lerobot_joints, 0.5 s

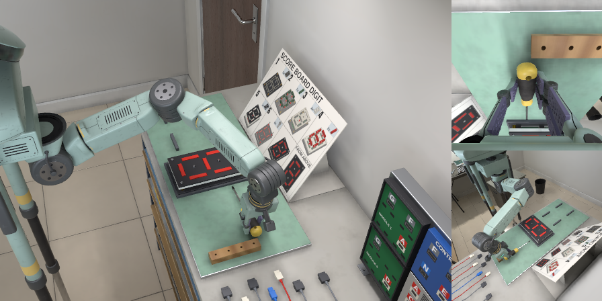R joints -4 110 102 80 74 97 19, 713 -276 40, 1 26 -97, -100 2 0, 33. Torso joints 618. Base. Camera 333 -1082 1115, 26 69 -67, 94 -34 0
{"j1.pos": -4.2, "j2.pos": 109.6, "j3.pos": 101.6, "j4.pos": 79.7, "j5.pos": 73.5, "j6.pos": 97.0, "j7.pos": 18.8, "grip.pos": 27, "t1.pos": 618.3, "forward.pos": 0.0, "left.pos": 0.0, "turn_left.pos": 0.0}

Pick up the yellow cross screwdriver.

{"j1.pos": -15.2, "j2.pos": 113.7, "j3.pos": 90.1, "j4.pos": 84.7, "j5.pos": 67.4, "j6.pos": 95.3, "j7.pos": 13.6, "grip.pos": 20, "t1.pos": 618.0, "forward.pos": 0.0, "left.pos": -0.1, "turn_left.pos": 0.0}
